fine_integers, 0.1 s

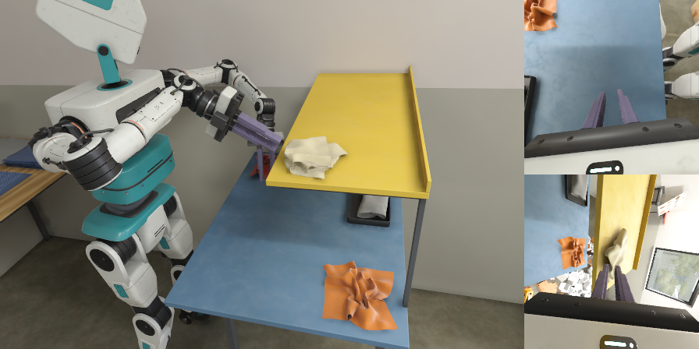R 572 -47 424, 86 9 -51, 51 2 86, 15. L 411 249 115, 11 -42 -90, -96 -27 1, 28. Base. Camera 887 -815 841, -36 77 -52, 92 37 -9
57219,-4694,42380,15516,16687,9822,1460,41093,24929,11516,22448,-17048,5123,2829,0,0,0

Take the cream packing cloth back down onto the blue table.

57045,-4790,43817,16953,16090,10077,2960,41095,24940,11512,22449,-17048,5124,2829,0,-2,4
